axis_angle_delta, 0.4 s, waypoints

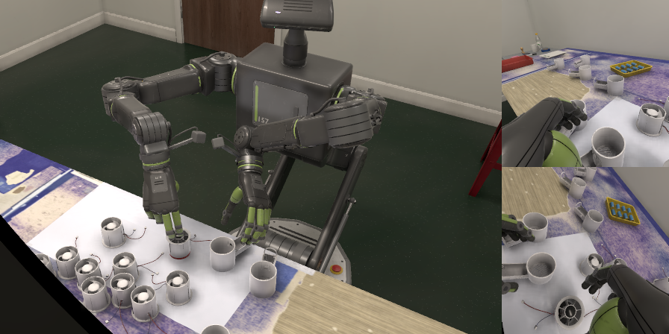R 517 -53 117, -26 -4 -96, 77 59 -24, 70, tips 15 4 124, 23 89 125, 6 90 125, -10 40 66, -21 39 60. L 452 70 86, 54 -14 -83, -47 -87 -15, 79, tips 16 0 124, 21 -94 125, 4 -94 125, -12 -94 121, -28 -95 107. Camera 1228 526 941, -71 -38 -60, -49 87 2

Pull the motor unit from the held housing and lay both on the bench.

right position: 0.0 -0.9 4.1; rotation: -0.59 0.31 0.74 0.1; thumb: 0.0 0.0 0.0; index: 0.0 0.0 0.0; middle: 0.0 0.0 0.0; ring: 0.0 0.0 0.0; little: 0.1 0.0 0.0
left position: -1.5 0.7 4.7; rotation: 0.60 0.80 0.03 0.1; gripper: 7.9; thumb: 0.0 0.0 0.0; index: 0.0 0.0 -0.1; middle: 0.0 -0.1 0.0; ring: 0.0 -0.1 0.0; little: 0.0 0.0 0.0
